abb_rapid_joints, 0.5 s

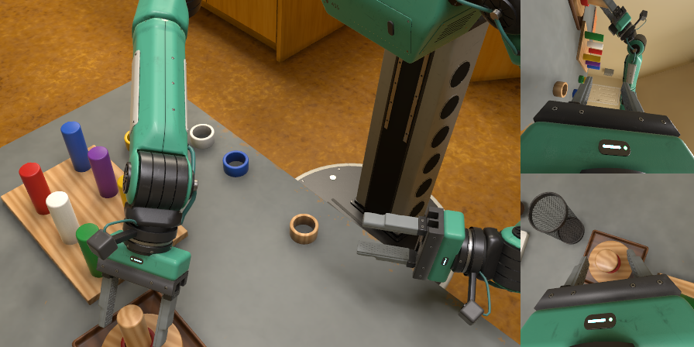R joints 87 -14 -107 44 -101 46 -144, 776 217 94, 50 29 -81, 51 -86 0, 73. L joints -21 28 27 123 113 -58 23, 447 331 146, 64 -77 0, 0 0 100, 55. Torso joints 632. Camera 869 614 791, -43 -54 -73, -78 62 0
T_ROB_R: MoveAbsJ [87.1,-13.7,-106.7,43.6,-101.1,46.1,-143.9], vmax, fine, tool0;
T_ROB_R: g_MoveTo 73.0;
T_ROB_L: MoveAbsJ [-21.4,27.6,27.0,122.5,112.8,-57.8,23.0], vmax, fine, tool0;
T_ROB_L: g_MoveTo 55.3;
Set_torso [631.9];

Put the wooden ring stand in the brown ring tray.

T_ROB_R: MoveAbsJ [88.2,-13.1,-106.4,45.1,-100.8,47.2,-143.3], vmax, fine, tool0;
T_ROB_R: g_MoveTo 79.6;
